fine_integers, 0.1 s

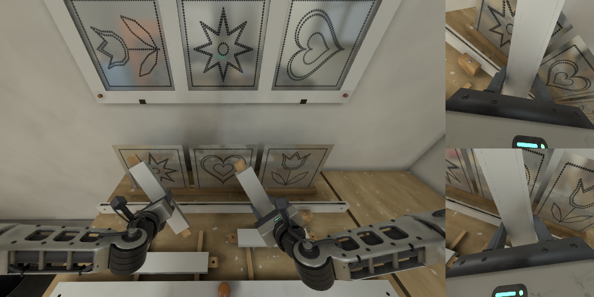R 395 -127 933, 87 20 -46, 38 -85 36, 52. L 415 205 931, 87 11 -49, 32 -87 38, 52. Base. Head 0 38. Camera 127 0 1370, 79 0 -61, 0 -100 0
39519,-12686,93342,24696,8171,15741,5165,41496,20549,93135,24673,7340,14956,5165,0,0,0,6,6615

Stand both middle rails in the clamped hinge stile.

40687,-13422,95720,24340,6256,17472,4158,41942,20078,95464,24280,5567,16715,4160,-18,0,-1,-9,6645
